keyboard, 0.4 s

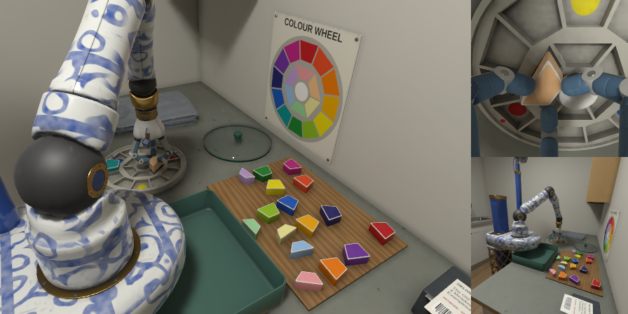R -237 564 805, 0 100 0, -94 0 35, 28, tips 0 -23 133, 19 10 133, -19 11 133. Base. Camera 614, 2 56 83, 100 -3 0

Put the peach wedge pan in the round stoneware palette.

> f10 x14
